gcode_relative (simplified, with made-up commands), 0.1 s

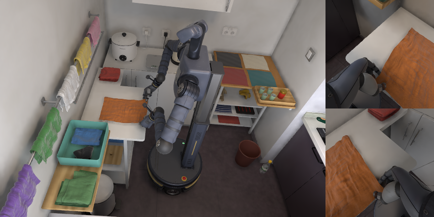R 330 -142 30, 19 70 -69, 54 -66 -52, 13, tips 15 27 125, 15 67 125, 6 44 71, -10 40 63, -21 39 56. L 327 79 30, 22 -69 -69, -52 -68 52, 14, tips 15 -27 124, 15 -68 125, 6 -44 72, -10 -40 63, -22 -39 57. Base. Camera 253 1202 1370, -4 -69 -73, -99 -5 9

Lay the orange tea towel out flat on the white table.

T1 G91 G1 X-1.6 Y-7.6 Z-0.2 A0.0 B0.0 C0.0 S14.8
T1 M100 (thumb) 0.8 1.0 0.5
T1 M100 (middle) 0.1 -0.3 1.7
T1 M100 (little) 0.0 0.2 1.2
T2 G91 G1 X-1.4 Y7.2 Z0.6 A0.0 B0.0 C0.0 S14.7
T2 M100 (index) -0.6 1.2 -0.1
